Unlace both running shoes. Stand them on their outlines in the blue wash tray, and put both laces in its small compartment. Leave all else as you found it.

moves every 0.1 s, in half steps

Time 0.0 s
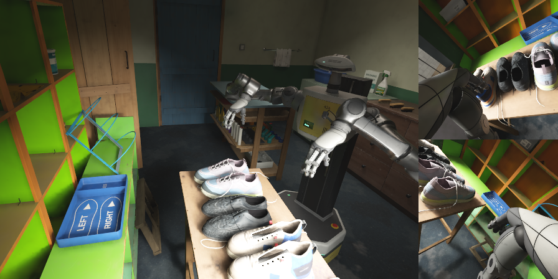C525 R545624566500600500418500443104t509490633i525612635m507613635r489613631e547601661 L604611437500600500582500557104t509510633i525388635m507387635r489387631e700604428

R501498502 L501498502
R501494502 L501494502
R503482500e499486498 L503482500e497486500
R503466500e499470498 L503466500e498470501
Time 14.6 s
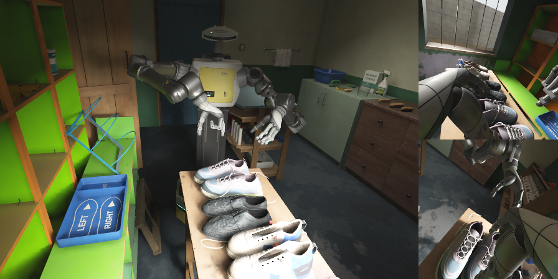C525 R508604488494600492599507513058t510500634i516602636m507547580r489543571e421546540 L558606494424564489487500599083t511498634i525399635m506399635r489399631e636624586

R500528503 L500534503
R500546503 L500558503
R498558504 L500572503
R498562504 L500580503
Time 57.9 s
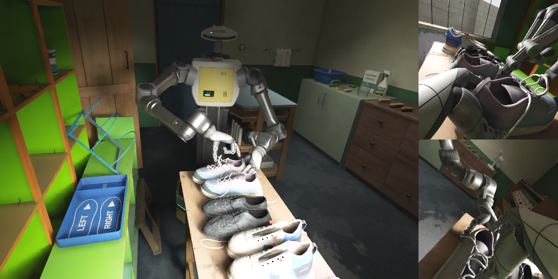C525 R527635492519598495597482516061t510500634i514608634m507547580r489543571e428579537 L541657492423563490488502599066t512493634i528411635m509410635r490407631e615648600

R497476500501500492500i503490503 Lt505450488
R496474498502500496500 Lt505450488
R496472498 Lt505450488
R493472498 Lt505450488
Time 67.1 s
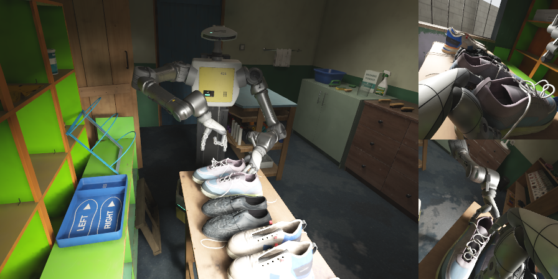C525 R511623488494600492599507514058t510500634i516602636m507547580r489543571e426559536 L541657492423563490488502599066t512493634i528411635m509410635r490407631e615648600

R482496496504498482500 Lt505450488
R490500497503500490500 Lt505450488
Lt505450488
Lt505450488
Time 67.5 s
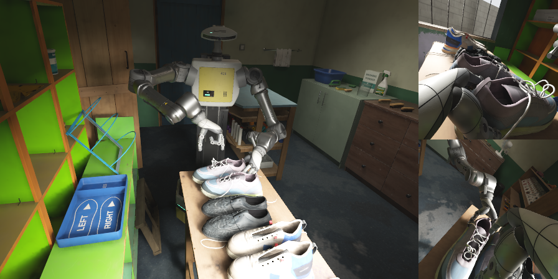C525 R509622488500600493599501515058t510500634i516602636m507547580r489543571e421563538 L541657492423563490488502599066t512493634i528411635m509410635r490407631e615648600

Lt505450488
R502502499 Lt505450488
R486504498500504497500 Lt505450488
R466510499501510494500 Lt505450488
R446518499501516492500 Lt505450488
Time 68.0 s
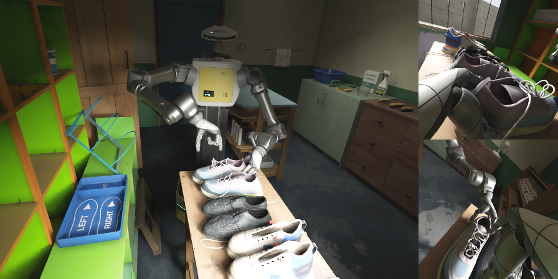C525 R506623488502600493599499511058t510500634i516602636m507547580r489543571e417564540 L541657492423563490488502599066t512493634i528411635m509410635r490407631e615648600

R438526498501520489500 Lt505450488
R448540498501518489500 Lt505450488
R464554500500512490500 Lt505450488
R486560501501506494500 Lt505450488
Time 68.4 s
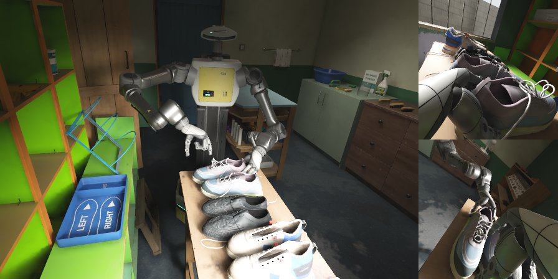C525 R495631488509599493600491499058t510500634i516602636m507547580r489543571e406571546 L541657492423563490488502599066t512493634i528411635m509410635r490407631e616648600

R499560498 Lt505450488
R509552498 Lt505450488
R513542500 Lt505450488
R520526502 Lt505450488
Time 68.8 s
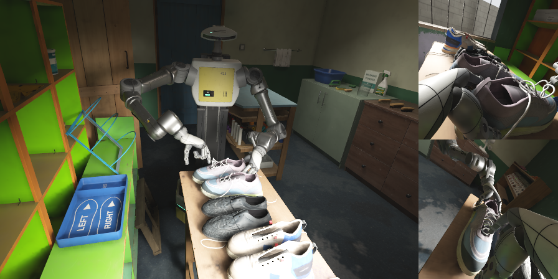C525 R495642488510599493599490498058t510500634i516602636m507547580r489543571e406577546 L541657492423563490488502599066t512493634i528411635m509410635r490407631e615648600

R528516503 Lt505450488
R530512502 Lt505450488
R527516502 Lt505450488
R517520502 Lt505450488
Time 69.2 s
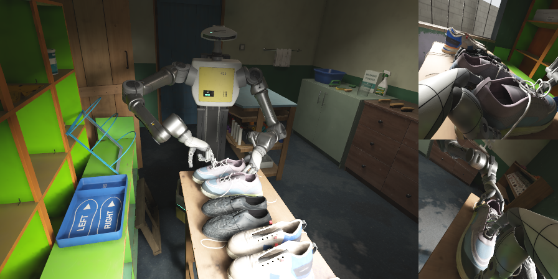C525 R500645489510599493599490498058t510500634i516602636m507547580r489543571e409579545 L541657492423563490488502599066t512493634i528411635m509410635r490407631e615648600

R507524499 Lt505450488
R502522499500500503500 Lt505450488
R504516499499500506500i500500499 Lt505450488
R507504499501500517500 Lt505450488
